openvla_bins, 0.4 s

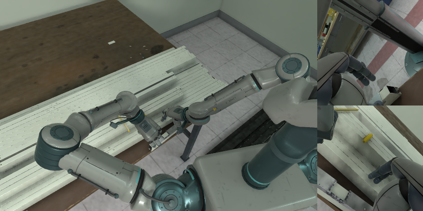R 56 90 1072, -9 61 79, -68 -62 40, 80, tips 15 0 122, 24 95 122, 6 95 123, -9 31 78, -18 32 70. L -31 147 989, 16 42 89, -68 -61 40, 38, tips 15 -21 122, 23 -74 123, 6 -74 123, -9 -31 78, -18 -32 70. Camera 950, 9 -62 -78

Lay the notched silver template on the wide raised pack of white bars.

128 131 132 128 128 128 218 128 128 128 128 128 128 128 128 128 128 128 128 128 128 128 130 129 131 128 127 126 104 128 128 128 128 128 128 128 128 128 128 128 128 128 128 128
